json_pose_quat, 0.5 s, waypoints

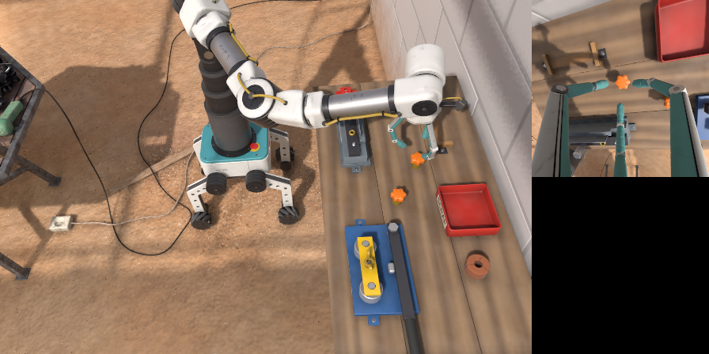R 587 -553 941, 13 13 -98, -64 -74 -18, 54, tips 0 -33 199, 29 17 199, -29 17 199. Base. Camera 294 -1316 1865, -8 60 -80, 99 0 -11
{"arm": {"position": [0.587, -0.553, 0.941], "rotation": [0.083, -0.933, 0.349, -0.037], "gripper": 0.054, "thumb": [0.000, -0.033, 0.199], "index": [0.029, 0.017, 0.199], "middle": [-0.029, 0.017, 0.199]}, "base": [0.000, 0.000, 0.000]}

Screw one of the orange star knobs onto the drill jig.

{"arm": {"position": [0.595, -0.552, 0.935], "rotation": [0.002, -0.954, 0.299, 0.000], "gripper": 0.053, "middle": [-0.028, 0.017, 0.199]}}
